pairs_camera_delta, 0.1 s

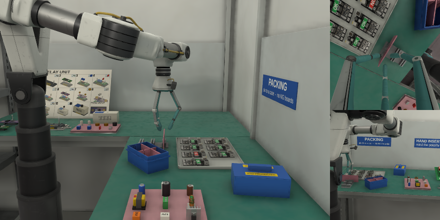R -7 67 1122, 0 99 15, -100 0 2, 36, tips 0 -25 200, 21 12 199, -21 12 199. Camera 1162, 0 -98 -20

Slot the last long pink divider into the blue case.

position x=+1 y=+6 z=+1 rotation rx=+0.0 ry=+0.3 rz=-0.2 grip=-5 thumb thumb_x=+0 thumb_y=+4 thumb_z=+0 index index_x=-2 index_y=-1 index_z=+0 middle middle_x=+3 middle_y=-2 middle_z=+0
